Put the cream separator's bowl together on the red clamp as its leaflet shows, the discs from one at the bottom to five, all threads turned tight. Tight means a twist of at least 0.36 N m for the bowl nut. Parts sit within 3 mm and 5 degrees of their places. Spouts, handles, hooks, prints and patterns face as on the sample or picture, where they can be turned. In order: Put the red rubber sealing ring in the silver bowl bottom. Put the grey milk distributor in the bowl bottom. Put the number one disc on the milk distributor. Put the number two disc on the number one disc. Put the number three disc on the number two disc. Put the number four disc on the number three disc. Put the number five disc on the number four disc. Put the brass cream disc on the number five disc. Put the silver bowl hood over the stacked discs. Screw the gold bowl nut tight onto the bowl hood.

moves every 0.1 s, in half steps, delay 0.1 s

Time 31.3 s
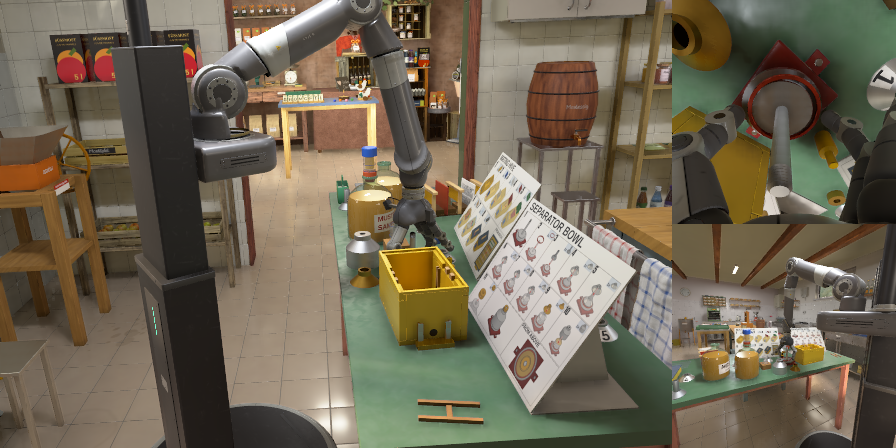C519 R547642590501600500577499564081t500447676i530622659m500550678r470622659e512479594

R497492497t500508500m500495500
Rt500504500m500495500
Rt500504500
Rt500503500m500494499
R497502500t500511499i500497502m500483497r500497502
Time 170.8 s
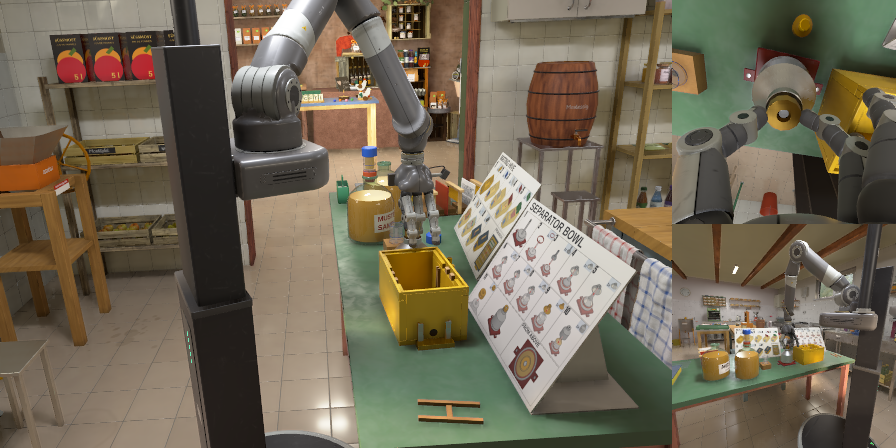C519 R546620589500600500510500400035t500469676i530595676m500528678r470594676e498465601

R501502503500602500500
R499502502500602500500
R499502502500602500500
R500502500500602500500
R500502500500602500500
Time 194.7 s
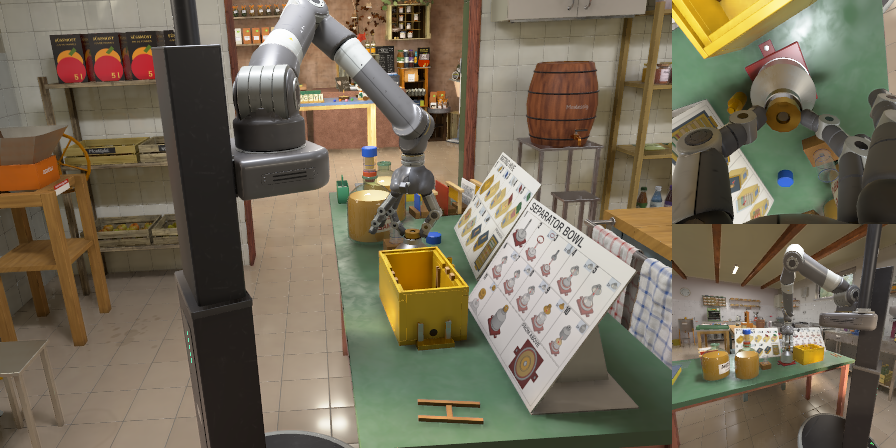C519 R547621590500600500411500545036t500469676i530600675m500528678r470600674e481484618

hold
Rt500511497i500500499m500486496
Rt500504499i500501500m500494499
Rt500499500i500501500m500501500
Rt500498500m500502500
Rt500497500m500503500
Rt500496500m500504500
Rt500496500i500510494m500505500r500511493
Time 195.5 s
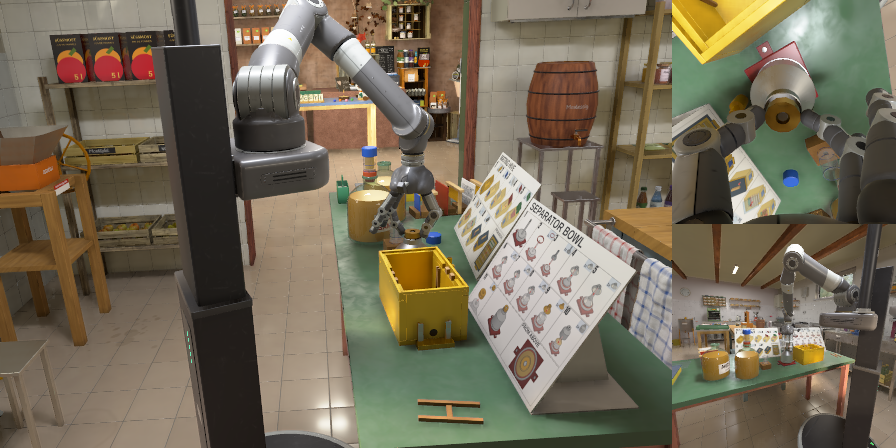C519 R547621589500600500412500548042t500465676i530599676m500530678r470598676e481484619

Ri500512493r500515491
Rt500499500i500519487r500516490
Ri500514489r500515489
Ri500510492r500511491
R500500500500490500500i500509492r500508493
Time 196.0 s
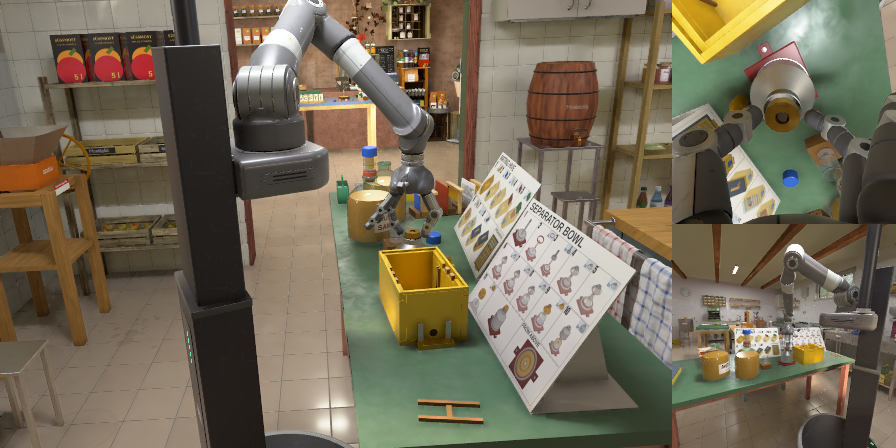C519 R547621589500600500412500547049t500463676i530615665m500535678r470616665e481484619

R500500500500476500500i500508493r500505496
R500500500500456500500i500505496
R500500500500440500500i500505496r500501499
R499500497500422500500i500504496
R499500497500408500500
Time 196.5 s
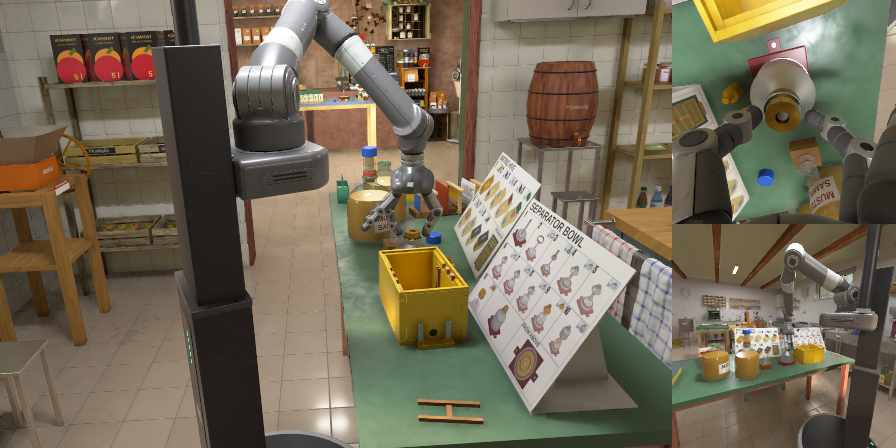C519 R547621590500600500401500517049t500463676i530623659m500535678r470625657e483481617

R501500498500412500500i500503497r500503497e519476482
R500498500500426500500i500503497r500505496
R500500500500454500500
Rr500503497
R500500500
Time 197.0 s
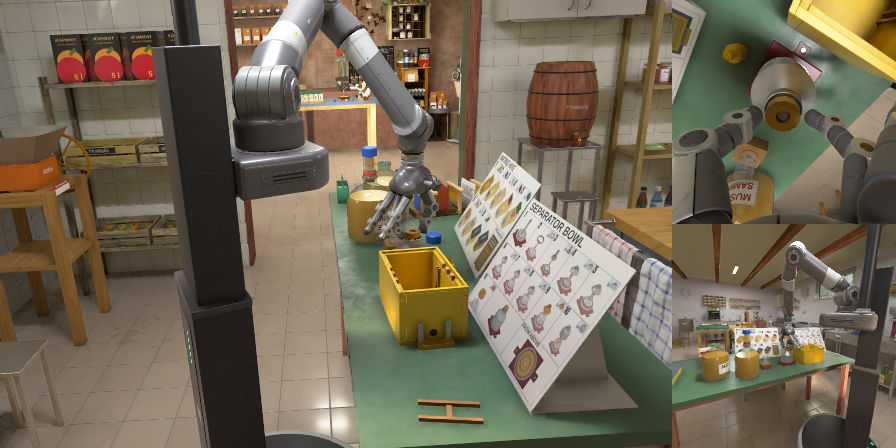C519 R547621589500600500414500448049t500463676i530621660m500535678r470624657e488475612

Ri500503497
R500500500500500500500t500503500i500504496m500497500
Rt500506500i500504496m500495500
Rm500495500
Rt500506500m500495500
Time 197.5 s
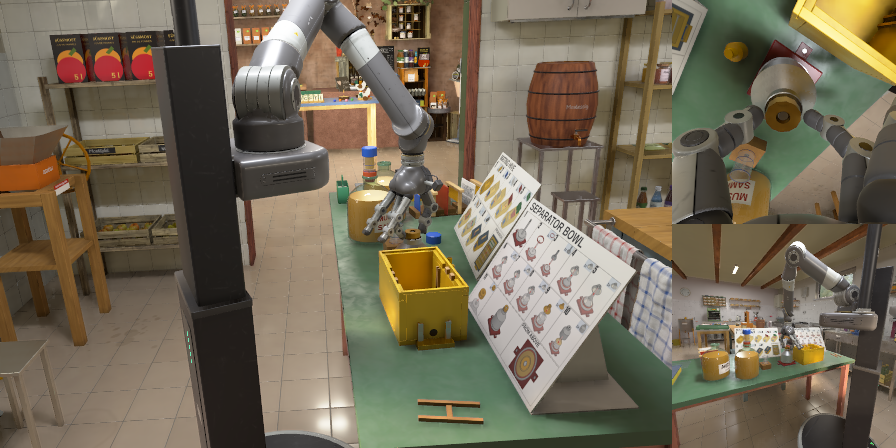C519 R547621589500600500415500447042t500466676i530620661m500532678r470625656e488475612

Rt500501500m500495500
Rt500501500m500499500
Rt500505498i500504497m500494498r500498502
Rt500510497i500500499m500487496r500493506
R498500499500502500500t500514496i500495504m500482494r500493506
R498498499500518500500i500492506r500492506
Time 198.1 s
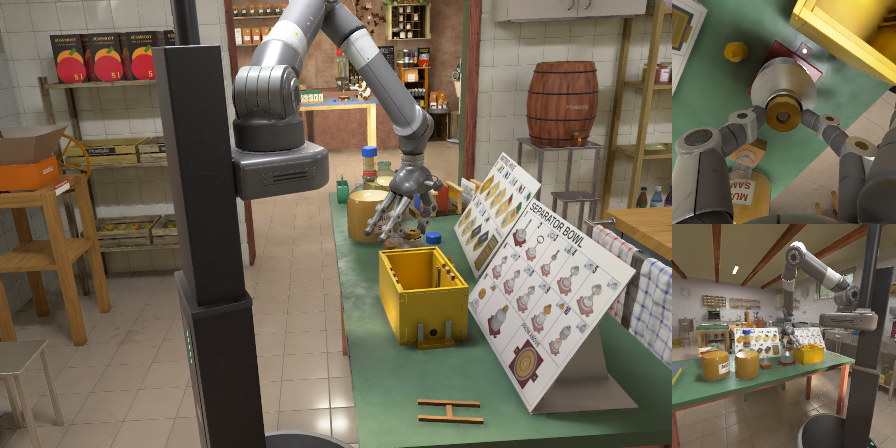C519 R547621589500600500415500448036t500468676i530619661m500528678r470620661e488475612

R498498499500540500500i500492506r500492506
R498500499500560500500i500492506r500492506
R500498500500576500500i500492505r500492505
R498498499500582500500i500492505r500492505
R498498499500582500500i500493504r500492505
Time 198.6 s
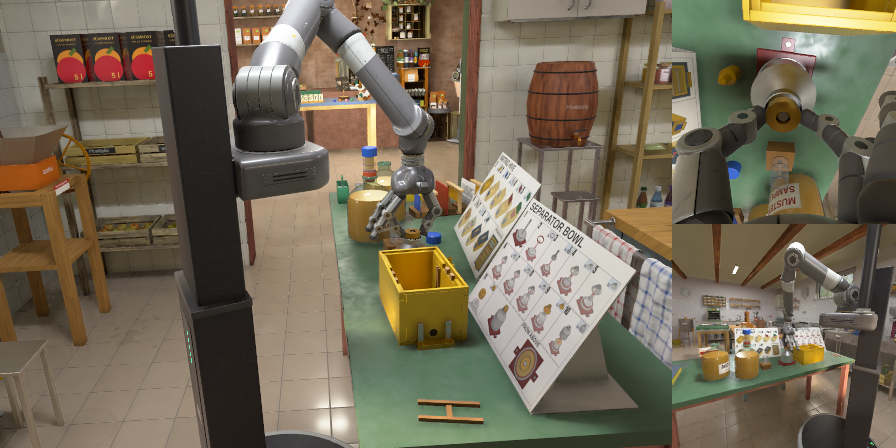C519 R547621589500600500400500497036t500469676i530608670m500527678r470609669e485479615

R498500499500574500500i500493504r500492505
R498498499500560500500i500494503r500492505
R498498499500536500500
Ri500496502
Ri500496502r500499500
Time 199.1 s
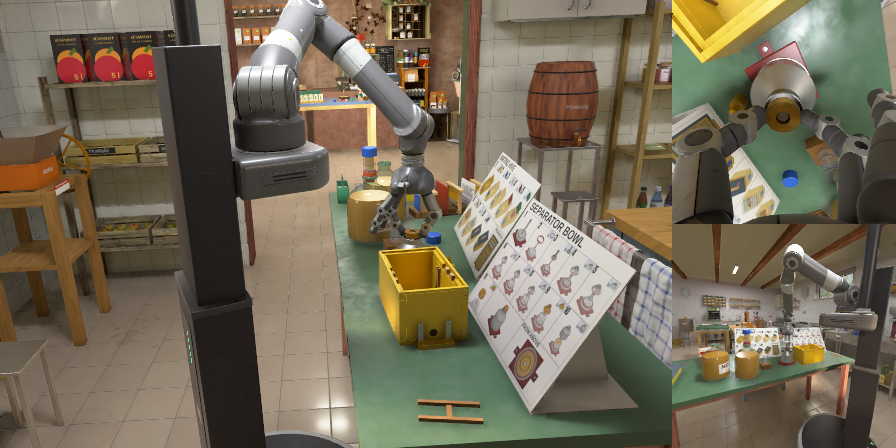C519 R547621590500600500412500548036t500469676i530599675m500527678r470598675e481484619

hold
Rt500511497m500486496
Rt500505499i500501500m500494499
Rt500499500i500502499m500501500
Rt500498500m500502500
Rt500497500m500503500
Rt500496500m500504500
Rt500496500i500511494m500505500r500511494
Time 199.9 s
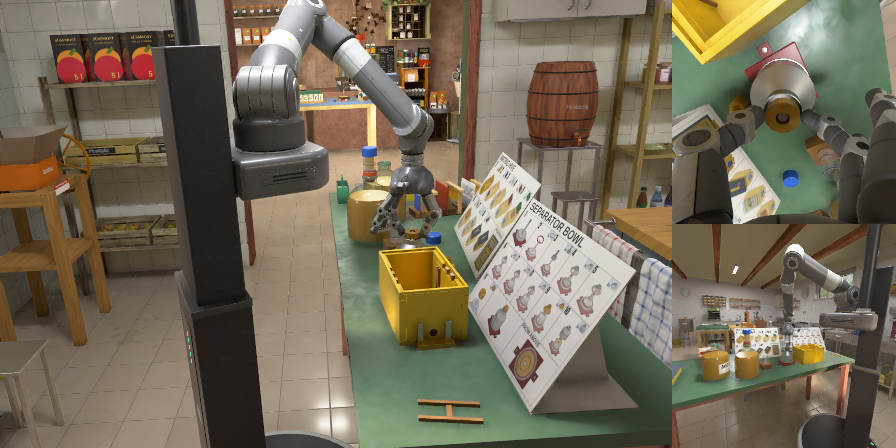C519 R547621589500600500412500547042t500465676i530598675m500530678r470598675e481484619

Ri500517490r500516490
Rt500499500i500519487r500516490
Ri500514490r500515489
Ri500511492r500512491
R500500500500490500500
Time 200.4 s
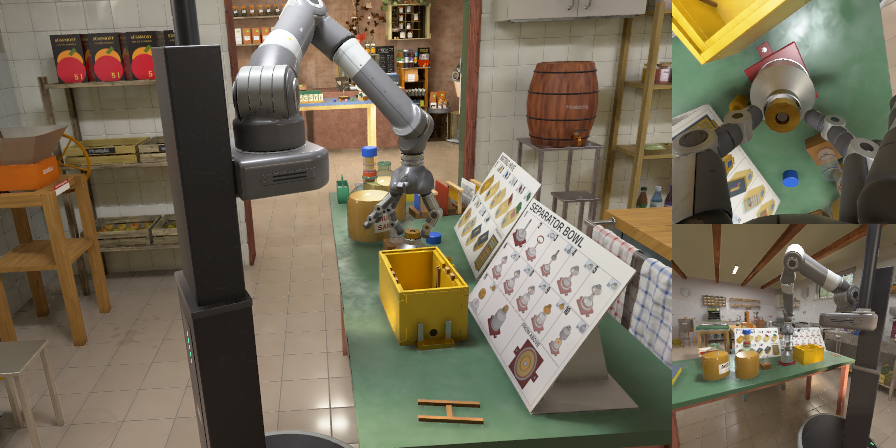C519 R547621589500600500412500547049t500463676i530620661m500535678r470618662e481484619

R500500500500476500500i500503497
R500500500500456500500r500501499
R501500498500440500500i500503497
R501500498500422500500i500505496r500501499
R500500500500408500500e519474482
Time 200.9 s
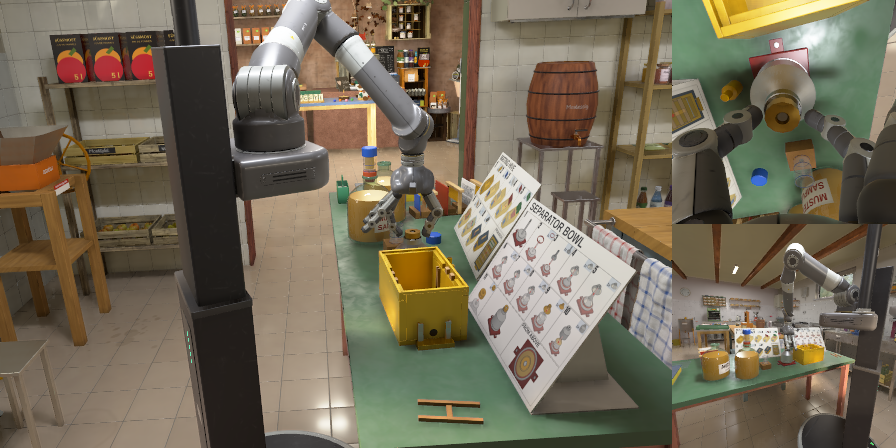C519 R547621589500600500400500509049t500463676i530621660m500535678r470624658e483481617

R498498499500412500500i500502498
R500498500500426500500
R501500498500454500500
hold
hold
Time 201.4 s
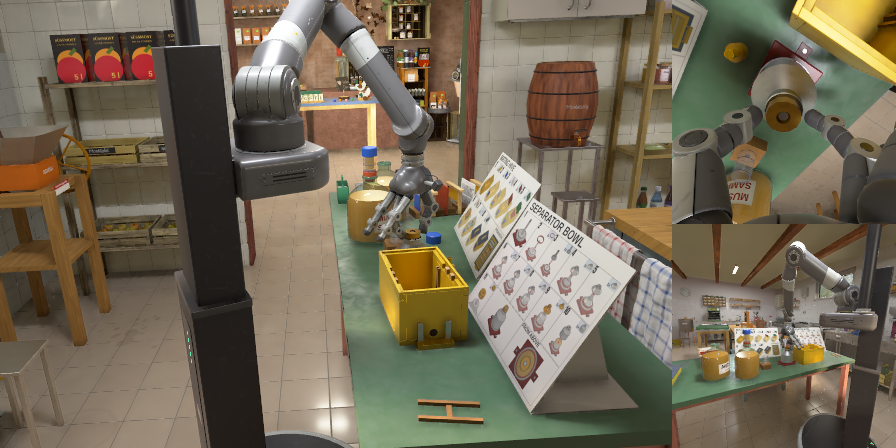C519 R547621589500600500415500447049t500463676i530624657m500535678r470625657e488475612

Rt500503500m500498500
Rt500506500m500495500
hold
Rt500506500m500495500
Rt500501500m500495500
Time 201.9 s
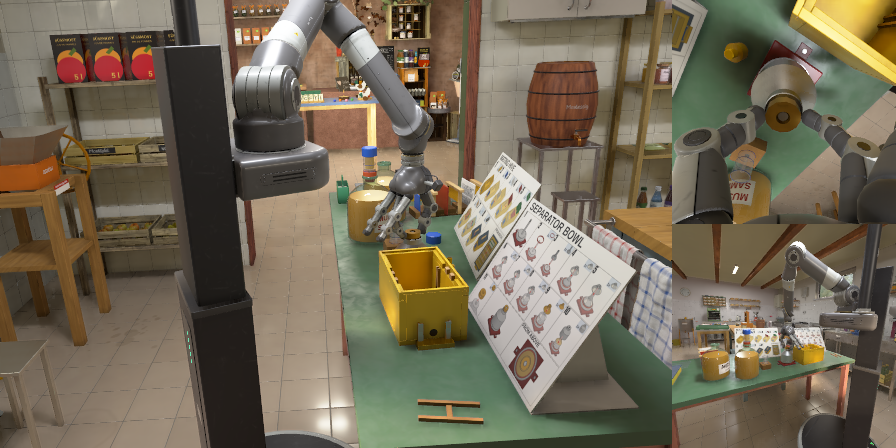C519 R547621589500600500415500448040t500467676i530624657m500530678r470625657e488475612

Rm500495500
Rt500505499i500499501m500495499r500499501
Rt500510497i500494505m500489496r500495504
Rt500514496i500493506m500483494r500493506
R500500500500518500500i500492506r500493506
R498500499500540500500t500514496i500492506r500492506
R498500499500560500500i500492506m500483495r500492506
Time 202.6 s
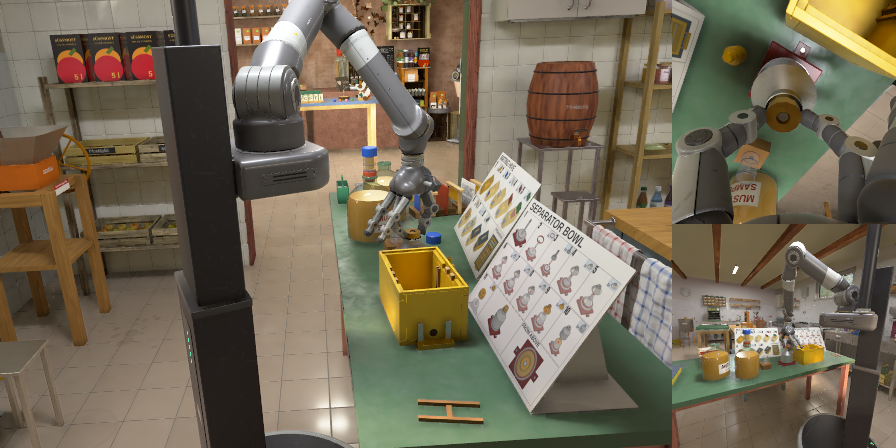C519 R547621589500600500410500457036t500469676i530616664m500528678r470618663e488476612

R500500500500576500500i500492505r500492506
R497500501500582500500i500492505r500492505
R497498501500582500500i500492505r500493504
R498500499500572500500i500492505
R498500499500558500500i500492504r500494503
